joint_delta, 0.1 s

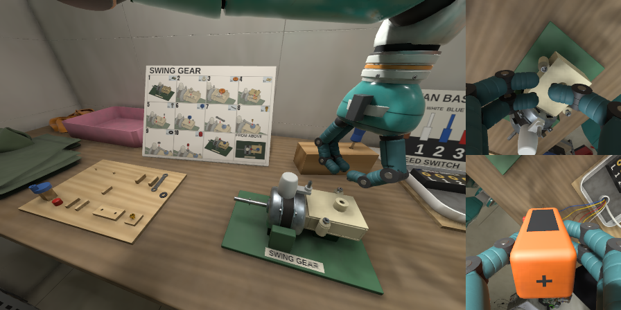R joints 89 100 -58 125 -67 96 -83, 335 -332 327, -1 0 -100, 67 -74 0, 36, tips 0 -26 145, 12 26 146, -12 26 146. L joints 94 2 -71 62 -101 89 -78, 419 -161 116, -3 1 -100, -91 -41 2, 8, tips 0 13 129, 12 -12 131, -12 -12 131. Torso joints 474. Base. Head 5 32. Camera 197 8 287, 84 8 -53, 9 -100 0

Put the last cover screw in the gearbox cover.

R501500501499501501500485t500530487i500475491m500475490 L506502504502506506500501t500500500i500500500m500500500 E500500
